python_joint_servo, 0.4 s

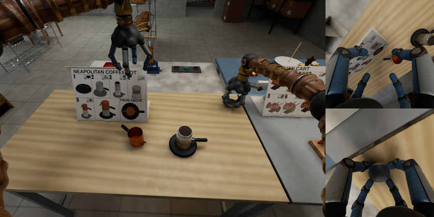R joints 39 87 -98 55 92 -81 -91, 864 -413 30, 0 0 -100, -31 95 0, 64, tips 0 -43 179, 41 1 179, 0 41 179, -42 0 179. L joints 38 108 -84 86 -72 97 -40, 740 179 332, 0 0 -100, 0 -100 0, 100, tips 0 60 179, 59 0 179, 0 -59 179, -59 0 179. Torso joints 292. Base. Camera 121 3 680, 71 4 -70, 5 -100 0
right.servo_j([0.678, 1.513, -1.712, 0.966, 1.601, -1.415, -1.592])
right.gripper.move(0.064)
right.move_thumb(0.000, -0.043, 0.179)
right.move_index(0.041, 0.001, 0.179)
right.move_middle(0.000, 0.041, 0.179)
right.move_ring(-0.042, 0.000, 0.179)
left.servo_j([0.659, 1.891, -1.465, 1.496, -1.260, 1.693, -0.697])
left.gripper.move(0.100)
left.move_thumb(0.000, 0.060, 0.179)
left.move_index(0.059, 0.000, 0.179)
left.move_middle(0.000, -0.059, 0.179)
left.move_ring(-0.059, 0.000, 0.179)
torso.move(0.292)
base.move(0.000, 0.000, 0.000)

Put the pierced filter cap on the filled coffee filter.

right.servo_j([0.769, 1.581, -1.701, 1.268, 1.616, -1.449, -1.730])
right.gripper.move(0.049)
right.move_thumb(0.000, -0.032, 0.175)
right.move_index(0.027, 0.000, 0.173)
right.move_middle(0.000, 0.025, 0.172)
right.move_ring(-0.027, 0.000, 0.173)
left.move_index(0.060, 0.000, 0.179)
left.move_middle(0.000, -0.060, 0.179)
left.move_ring(-0.060, 0.000, 0.179)
